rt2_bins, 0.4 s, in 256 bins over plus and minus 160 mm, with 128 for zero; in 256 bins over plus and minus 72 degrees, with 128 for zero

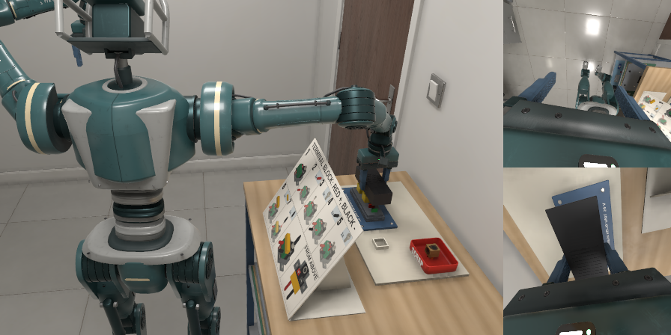R 208 -662 105, 1 0 -100, -15 99 0, 57. L 376 179 433, 0 0 -100, 0 -100 0, 110. Base. Camera -951 -313 887, 85 2 -53, 2 -100 0

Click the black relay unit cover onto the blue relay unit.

0 131 133 102 128 128 128 147 128 128 128 128 128 128 0 128 128 128
